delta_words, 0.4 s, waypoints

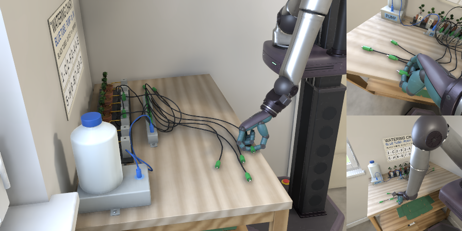R 224 638 999, -2 92 -38, -100 0 4, 0, tips 18 36 105, 19 57 107, 7 44 69, -10 40 61, -21 40 55. Base. Camera 1493, -2 44 90, 100 5 0

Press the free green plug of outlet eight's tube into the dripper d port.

R left 3 up 12 away 2 tipaway 0t502519488i504480487m500500495r500500496l500501497 B500500500
